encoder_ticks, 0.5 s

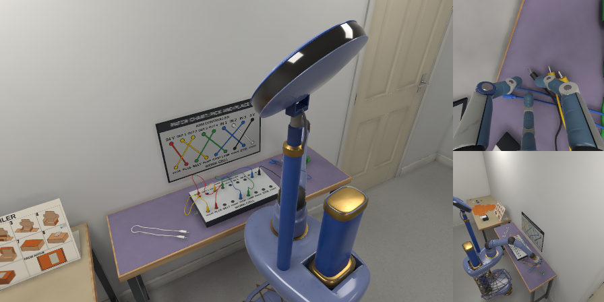R joints 51 59 0 78 45 24 105, 532 -462 44, 48 -14 -87, -84 23 -50, 27, tips 0 -21 146, 18 11 147, -19 11 147. Torso joints 593. Base. Camera -510 666 1157, 69 -45 -57, -58 -81 -6
2623,2721,2047,2939,2566,2319,3248,27,0,-21,146,18,11,147,-19,11,147,593,0,0,2048

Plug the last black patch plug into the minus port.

2581,2761,1983,2852,2523,2399,3306,27,0,-21,146,19,11,146,-19,11,147,593,0,0,2048
